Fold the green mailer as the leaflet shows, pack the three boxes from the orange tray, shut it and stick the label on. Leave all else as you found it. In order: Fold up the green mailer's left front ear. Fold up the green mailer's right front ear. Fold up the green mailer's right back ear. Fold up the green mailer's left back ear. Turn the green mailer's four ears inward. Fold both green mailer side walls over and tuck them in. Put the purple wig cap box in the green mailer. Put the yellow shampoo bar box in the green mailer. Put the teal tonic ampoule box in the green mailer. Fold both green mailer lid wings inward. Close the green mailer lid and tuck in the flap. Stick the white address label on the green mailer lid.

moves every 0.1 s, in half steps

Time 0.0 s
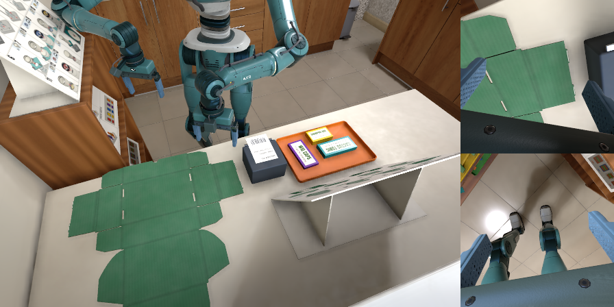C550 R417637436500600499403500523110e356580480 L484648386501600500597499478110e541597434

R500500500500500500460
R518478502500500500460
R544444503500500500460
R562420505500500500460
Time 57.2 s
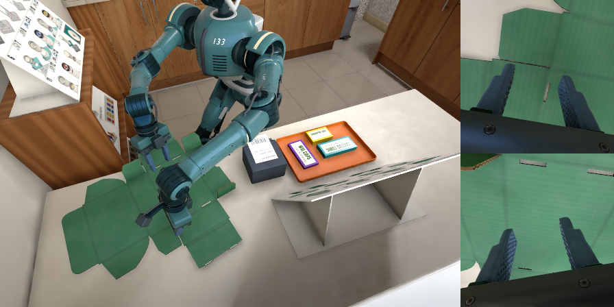C550 R437662373508597476565513575050e416622458 L456666322478598497447491584050e517609380

R532540500511560475500 L530514459501500502500
R520526501508538484500 L518512477
R507510500503514493500 L506504491
hold
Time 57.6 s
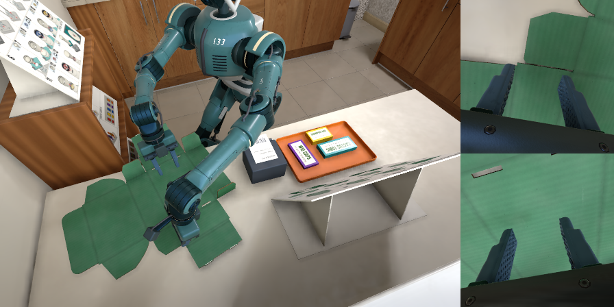C550 R441668373514597478585500553050e418626457 L460668316478597498447490584050e514612380

hold
hold
hold
R501498502
R500498503 L502498499
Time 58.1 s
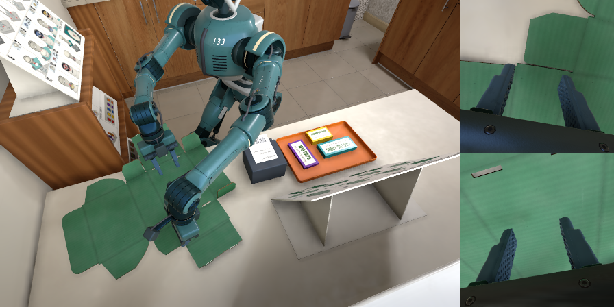C550 R441667373514596478585500553050e418626457 L460668316478597497447490584050e514612380

R500498503
L500500500
hold
hold
B502498501
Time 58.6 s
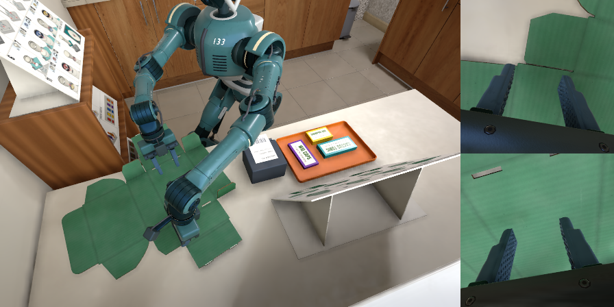C550 R441667373514596478584500553050e417626458 L460668316478597497447490584050e514612380

B511493506
B521488511
B525486513
B519489509
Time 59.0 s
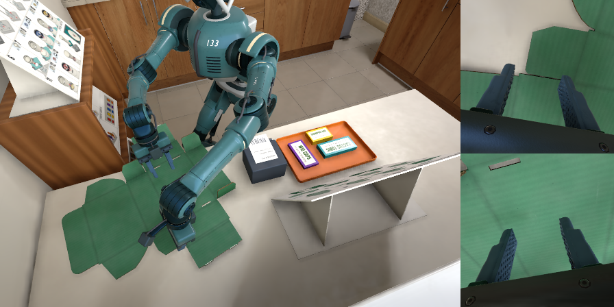C550 R437667369515596478583500556050e410626453 L457668312478597497444490583050e509612378

hold
hold
hold
hold
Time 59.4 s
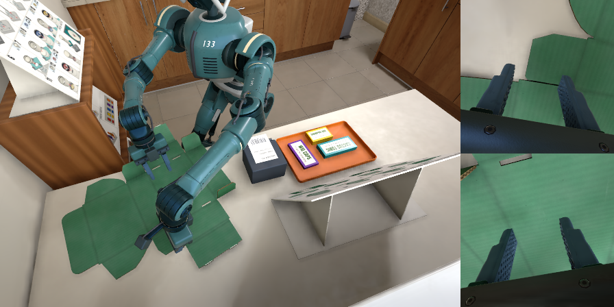C550 R436667368515596478583500556050e409626452 L456668312478597497444490582050e508612377

hold
hold
R503526500 L491524501
R506548501 L485546503501500502500
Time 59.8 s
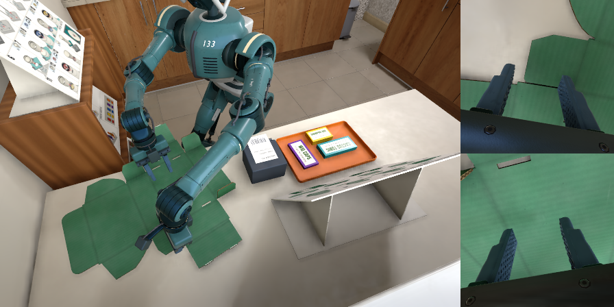C550 R436671368515597478583500556050e409627452 L455671312478597497444490582050e507613377

R503546500 L488544504
R500530500 L497524502
R500522500 L498514504
R500526500501500502500 L498516501
